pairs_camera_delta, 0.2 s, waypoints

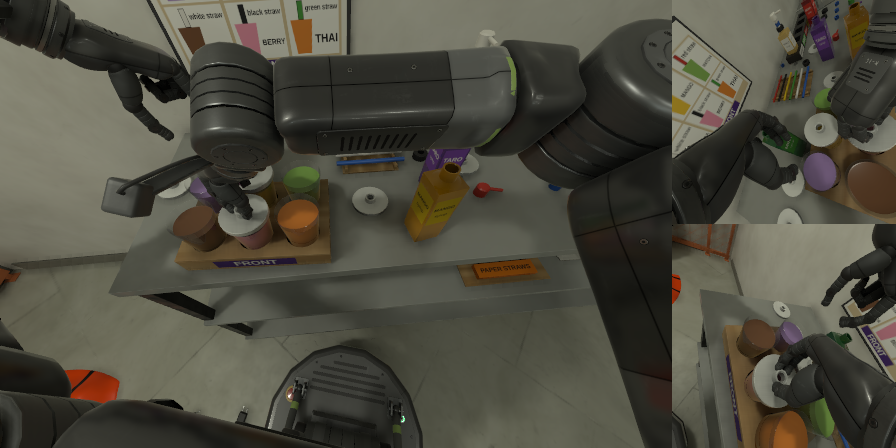R -162 -27 377, 3 55 83, -76 -53 37, 16, tips 15 30 124, 24 60 125, 6 62 125, -10 42 56, -22 41 51. L -251 -162 367, 3 55 83, -76 55 -34, 37, tips 15 -20 124, 24 -73 125, 7 -73 125, -10 -40 66, -22 -39 59. Base. Head 10 45. Camera 427, -3 -56 -83

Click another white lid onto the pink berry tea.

R: position x=+1 y=+9 z=+13 rotation rx=-0.2 ry=+0.3 rz=-0.2 grip=-15 thumb thumb_x=+2 thumb_y=+17 thumb_z=-5 index index_x=-2 index_y=-9 index_z=-3 middle middle_x=+0 middle_y=-8 middle_z=-3 ring ring_x=+0 ring_y=+0 ring_z=+0 little little_x=+0 little_y=+0 little_z=+0 | L: position x=+0 y=+0 z=+0 rotation rx=-0.1 ry=-0.1 rz=+0.0 grip=+1 thumb thumb_x=+0 thumb_y=+0 thumb_z=+0 index index_x=+0 index_y=-1 index_z=+0 middle middle_x=+0 middle_y=-1 middle_z=+0 ring ring_x=+0 ring_y=+0 ring_z=+0 little little_x=+0 little_y=+0 little_z=+0 | base forward=+0 left=+0 turn_left=+0.0 | head pan=-0.1 tilt=+0.0
